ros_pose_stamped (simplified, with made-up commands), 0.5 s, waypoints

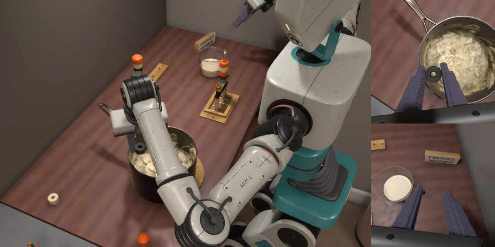R 432 -362 212, 55 -10 -83, -18 -98 0, 40. L 374 364 198, 23 -20 -95, -66 -75 -1, 28. Base. Camera -90 881 941, 38 -61 -69, -85 -53 0
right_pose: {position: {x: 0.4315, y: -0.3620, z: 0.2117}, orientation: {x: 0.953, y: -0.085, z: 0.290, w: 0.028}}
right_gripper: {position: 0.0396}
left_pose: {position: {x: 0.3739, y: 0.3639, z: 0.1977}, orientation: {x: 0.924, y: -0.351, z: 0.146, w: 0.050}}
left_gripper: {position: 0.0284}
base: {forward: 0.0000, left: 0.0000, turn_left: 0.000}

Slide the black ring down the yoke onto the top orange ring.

right_pose: {position: {x: 0.4318, y: -0.3623, z: 0.2118}, orientation: {x: 0.953, y: -0.085, z: 0.290, w: 0.027}}
left_pose: {position: {x: 0.3658, y: 0.1683, z: 0.2336}, orientation: {x: 0.923, y: -0.351, z: 0.147, w: 0.055}}
left_gripper: {position: 0.0004}
